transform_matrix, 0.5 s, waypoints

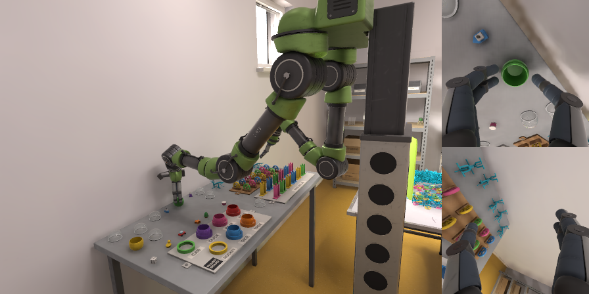R 515 -355 223, 86 -27 -43, 42 -12 90, 126, tips 0 -75 146, 12 74 147, -12 74 147. L 711 96 41, 0 0 -100, 68 -74 0, 55, tips 0 37 145, 12 -35 146, -12 -36 146. Base. Camera -166 953 532, 57 -80 -21, -82 -57 -6
right matrix: 0.295 0.416 0.860 0.515 0.956 -0.125 -0.267 -0.355 -0.003 0.901 -0.434 0.223; gripper: 0.126; thumb: 0.000 -0.075 0.146; index: 0.012 0.074 0.147; middle: -0.012 0.074 0.147
left matrix: 0.738 0.675 -0.004 0.711 0.675 -0.738 -0.003 0.096 -0.005 0.000 -1.000 0.041; gripper: 0.055; thumb: 0.000 0.037 0.145; index: 0.012 -0.035 0.146; middle: -0.012 -0.036 0.146
base: 0.000 0.000 0.000

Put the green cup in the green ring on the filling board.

right matrix: 0.295 0.416 0.860 0.516 0.956 -0.125 -0.267 -0.355 -0.003 0.901 -0.434 0.223
left matrix: 0.738 0.675 -0.002 0.710 0.675 -0.738 -0.003 0.096 -0.004 0.001 -1.000 0.027; gripper: 0.039; thumb: 0.000 0.029 0.145; index: 0.012 -0.029 0.147; middle: -0.012 -0.028 0.146
